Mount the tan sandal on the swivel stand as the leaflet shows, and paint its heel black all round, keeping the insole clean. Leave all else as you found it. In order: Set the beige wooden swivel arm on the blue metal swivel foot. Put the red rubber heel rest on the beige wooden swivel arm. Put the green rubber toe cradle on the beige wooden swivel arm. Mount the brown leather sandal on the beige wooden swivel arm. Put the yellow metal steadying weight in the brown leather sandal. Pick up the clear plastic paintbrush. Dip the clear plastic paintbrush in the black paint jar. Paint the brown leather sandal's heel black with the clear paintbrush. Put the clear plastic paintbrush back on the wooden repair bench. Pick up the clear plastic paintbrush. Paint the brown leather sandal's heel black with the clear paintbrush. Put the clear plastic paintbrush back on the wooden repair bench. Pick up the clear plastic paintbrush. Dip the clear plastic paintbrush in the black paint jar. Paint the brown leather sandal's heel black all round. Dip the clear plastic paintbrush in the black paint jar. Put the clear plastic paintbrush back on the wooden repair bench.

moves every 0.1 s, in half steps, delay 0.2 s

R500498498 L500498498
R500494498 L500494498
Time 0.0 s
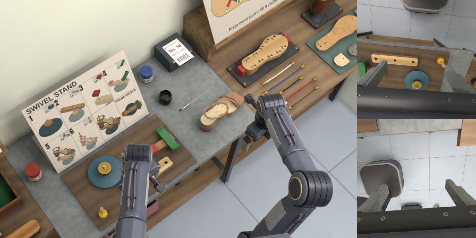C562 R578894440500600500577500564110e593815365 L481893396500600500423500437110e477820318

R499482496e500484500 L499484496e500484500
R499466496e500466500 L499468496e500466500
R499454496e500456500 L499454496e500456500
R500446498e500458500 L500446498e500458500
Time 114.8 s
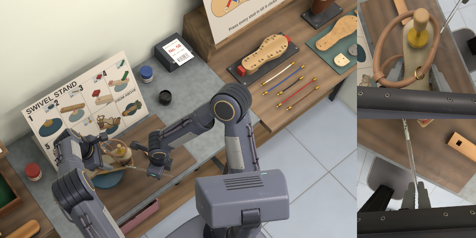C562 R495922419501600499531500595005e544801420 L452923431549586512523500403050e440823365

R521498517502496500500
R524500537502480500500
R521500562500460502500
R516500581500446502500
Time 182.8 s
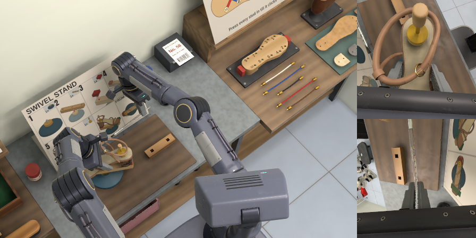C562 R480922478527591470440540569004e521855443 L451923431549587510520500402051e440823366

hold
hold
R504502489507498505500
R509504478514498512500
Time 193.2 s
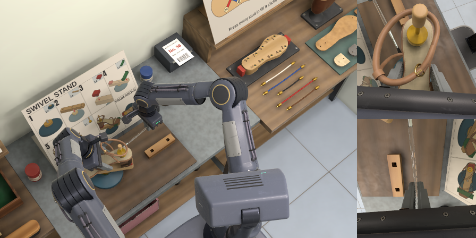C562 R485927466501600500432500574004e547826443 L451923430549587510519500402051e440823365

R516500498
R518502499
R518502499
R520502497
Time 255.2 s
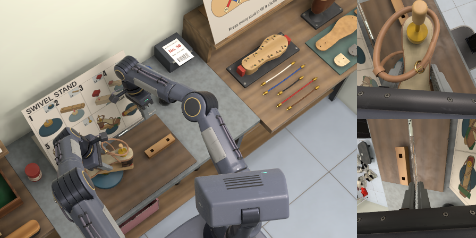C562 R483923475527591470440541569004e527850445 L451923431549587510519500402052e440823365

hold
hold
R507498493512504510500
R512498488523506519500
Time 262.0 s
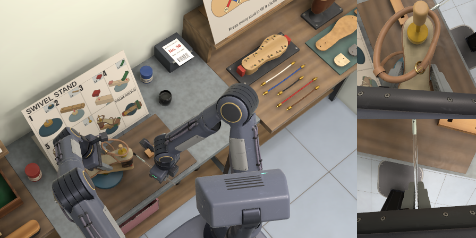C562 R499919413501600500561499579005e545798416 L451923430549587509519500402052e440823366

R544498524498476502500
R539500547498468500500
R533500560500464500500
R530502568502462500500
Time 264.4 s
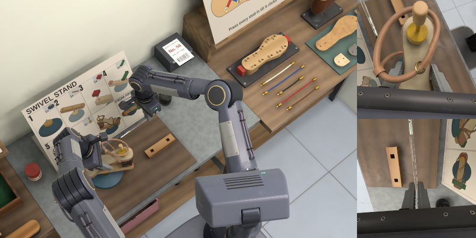C562 R485922474512599488435517574004e541834446 L451923431549587510519500402052e440823365

R496498501486502486500
R500498498495500495500
hold
hold
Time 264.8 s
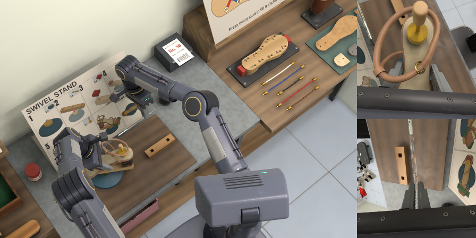C562 R483922476527592470440540569004e527849445 L451923431549587510519500402052e440823365

hold
R505498495514502510500
R507498493526502522500
R511494490533502531500
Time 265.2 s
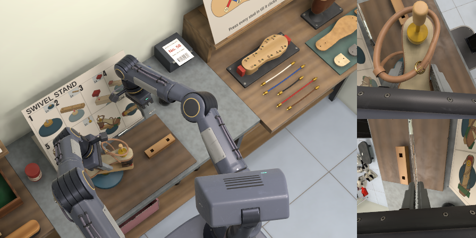C562 R483922476527591470440541569004e526850445 L451923431549587510519500402052e440823365

R510494486538502535500e590414495
R521492477530502528500e581426488
R537490464517502516500e564442484
R551488460507504507500
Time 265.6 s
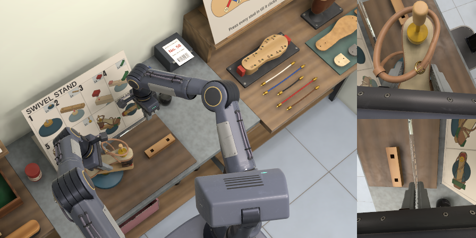C562 R485922474508599492436511576004e543831445 L451923431549587510519500402052e440823365

R559488463503504504500
R530490471500504500500
R483496480
R474498478
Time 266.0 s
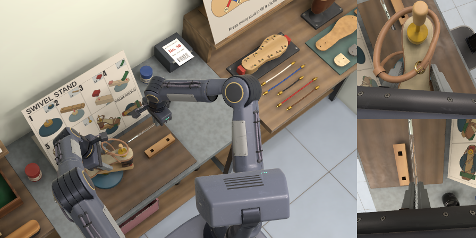C562 R494920467500600501437499578004e556820441 L451923431549587510519500402052e440823366

R505500467
R529498463500508502500
R533498463500518500500
R530498457498526498500
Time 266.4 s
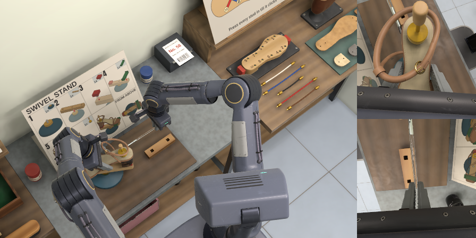C562 R493919462500600501439500579004e555818440 L451923430549587510519500402052e440823366

R531500451498532498500
R532500445500538498500
R529498437500540498500
R524498430498544500500
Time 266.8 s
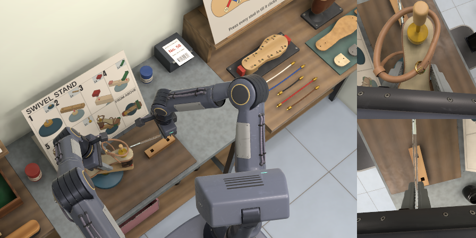C562 R499919454500600501457499590005e558812435 L452923430549587509518500402052e440823366

R522500428498546500500
R513500423498546500500
R504500419498548500500
R495500416498550500500e478484475
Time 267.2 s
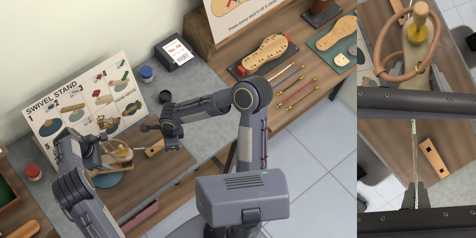C562 R505919442500600501490499600005e558805429 L452923430549587509518500402052e440823366

R489498415498552500500
R481498414498554500500
R471498415500554500500
R459500417500556500500
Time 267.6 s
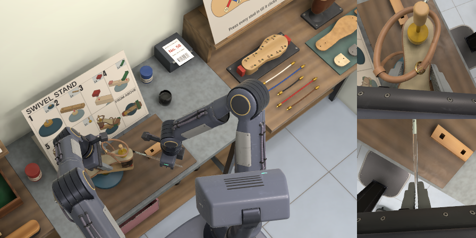C562 R504920426501600500530499595005e554800422 L451923430549587509518500402052e440823366

R450500421498556500500
R478498447498536502500
R521498479498504502500
R542498512498480502500
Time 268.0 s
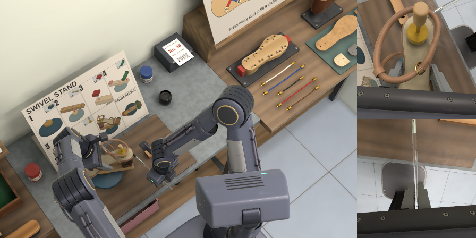C562 R497920409501600500568499573005e542798415 L451923430549587509519500402052e440823366

R544500534500470500500
R536502549500464500500
R533504558502458500500
R530502564502456500500
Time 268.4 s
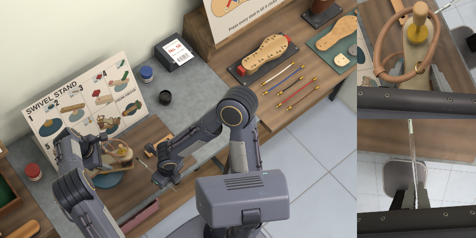C562 R503919410500600499562500578004e548797415 L451923430549587510519500402051e440823366

R526502565502456500500
R518502566500456500500
R510502567500456500500
R504504570500454500500
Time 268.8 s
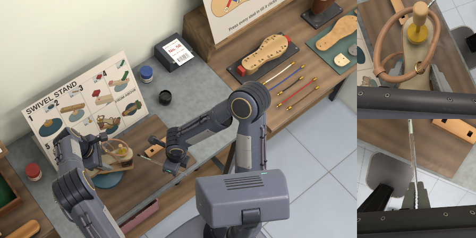C562 R509920423500600500535500594004e556799421 L451923430549587510519500402051e440823366

R499504571502452500500
R490502570502452500500
R484502567502454500500
R487502546500468500500
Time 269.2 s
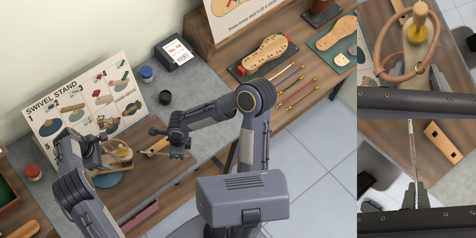C562 R510921438500600500503500600004e561803427 L451923431549587510519500402051e440823366

R495500519500484500500
hold
hold
hold
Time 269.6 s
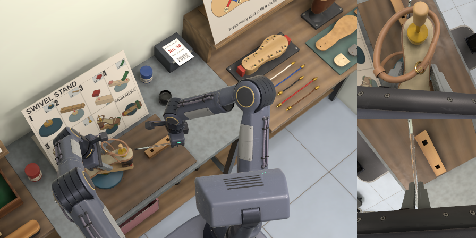C562 R508922448501600500479500598004e561808432 L451923431549587510519500402051e440823365

hold
R491500518500486500500e502516516
R479502536500474500500
R464502532500480500500
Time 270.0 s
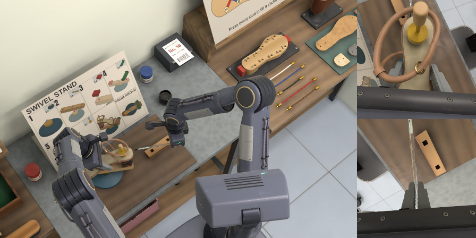C562 R508922448501600500479500598004e561808432 L451923431549587510519500402051e440823366

R455500513
R473498484
R504498461502502500500
R521498452500514502500
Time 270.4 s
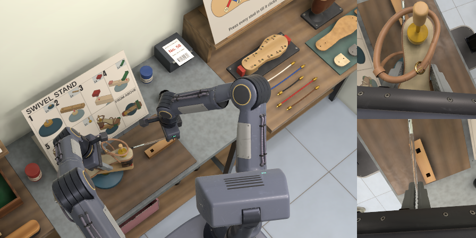C562 R501922454501600500466500594004e558813436 L451923431549587510519500402051e440823365

R521498448498524500500
R517498441498534500500
R514498431500540500500
R511500426500544500500
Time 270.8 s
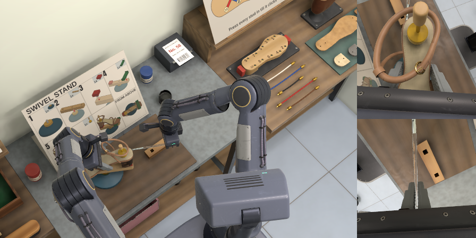C562 R503922446500600501478499598005e558809432 L452923430549587509518500402051e440823366

R504500420498548498500
R493498416498550500500
R487498415498552500500
R479500412498554500500
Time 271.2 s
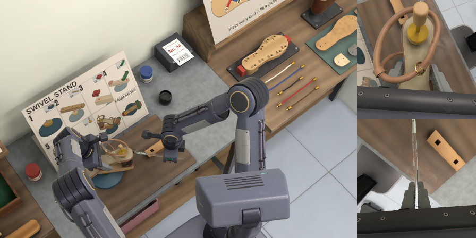C562 R505922432501600501513499599005e555803426 L451923430549587509518500402051e440823366

R476500419498552500500
R501500453
R532498499498496502500
R539498533498478502500
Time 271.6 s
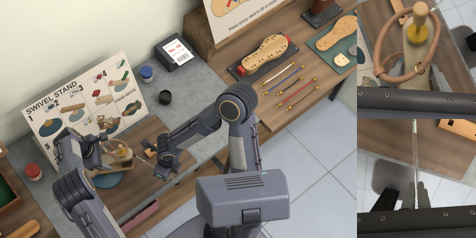C562 R502922416501600500552499586005e545799418 L451923430549587509519500402051e440823366

R528498552500472500500
R518500568502464498500
R514500577502458500500e536522537
R505498576500458500500
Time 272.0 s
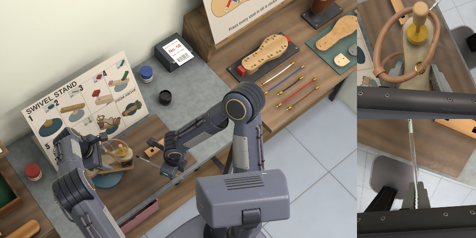C562 R508922421500600500542500591004e552799420 L451923430549587510519500402051e440823366

R495498574500458500500
R483498573500456500500
R475498575502452500500
R470498571502454500500
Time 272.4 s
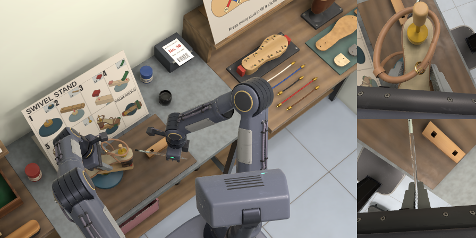C562 R509922437501600500513500599004e558804427 L451923430549587510519500402051e440823366

R465500562500456500500
R458498557500454502500
R450498558502452502500
R447498563502452500500
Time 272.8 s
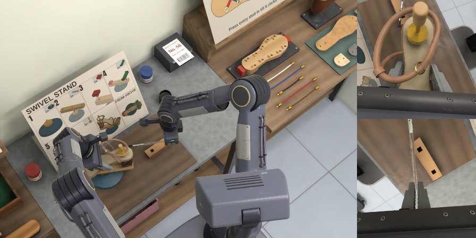C562 R502922452501600500480501598004e558811435 L451923430549587510519500402051e440823366

R447500565500454500500
R452500560500460502500
R461498550500468500500
R473498532491480491500
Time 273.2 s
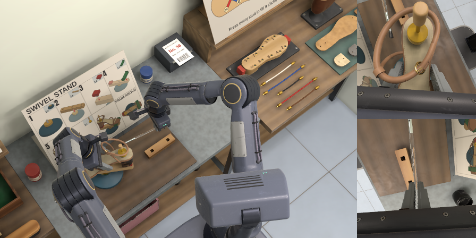C562 R492922466501600500447501585004e552821441 L451923430549587510519500402051e440823366

R484500515481492483500
R491502507474498476500
R493500507470500472500
R493500507470502474500
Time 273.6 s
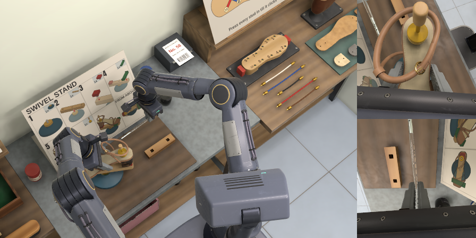C562 R485922474507599493435510575004e545830445 L451923430549587510519500402051e440823365

R493500505474500478500
R496498501486500486500
R500498498
hold
